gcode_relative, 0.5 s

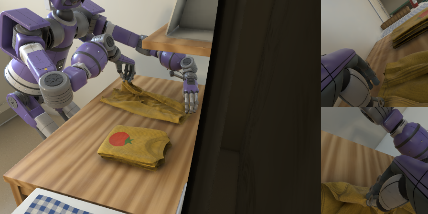R 373 45 108, 2 5 -100, 39 92 6, 0, tips 16 41 125, 22 49 125, 8 50 125, -13 47 122. L 681 36 26, 16 -37 -91, -37 84 -41, 24, tips 15 -27 125, 21 -66 125, 4 -66 125, -13 -67 121. Base. Camera 940 -932 592, -32 81 -49, 92 39 3

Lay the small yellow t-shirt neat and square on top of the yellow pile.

T1 G91 G1 X-5.7 Y-19.1 Z-16.9 A-1.2 B0.3 C-4.3 S0.1
T1 M100 (index) 0.0 -1.1 -0.4
T2 G91 G1 X0.0 Y0.0 Z0.0 A0.0 B0.0 C0.0 S25.7
